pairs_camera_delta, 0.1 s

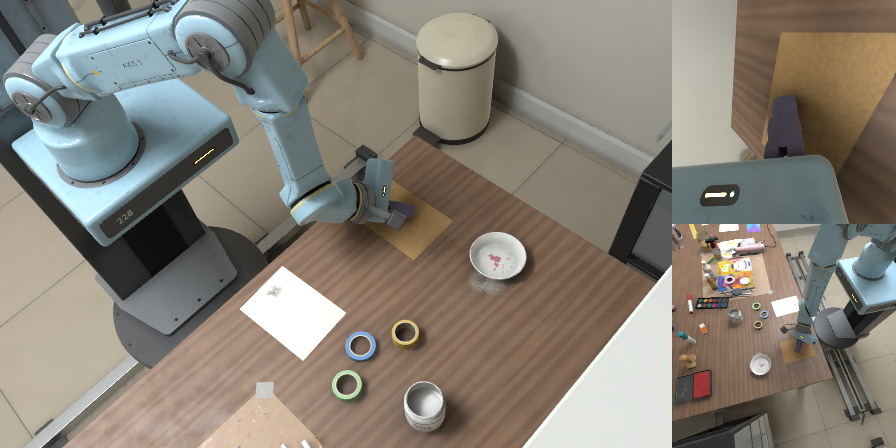R 124 -25 1103, 85 10 52, -14 99 3, 0. Base. Camera 921, -13 -56 -82

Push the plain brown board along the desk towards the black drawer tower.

position x=+32 y=-21 z=+13 rotation rx=+0.1 ry=-0.2 rz=+0.0 | base forward=+0 left=+0 turn_left=+0.0
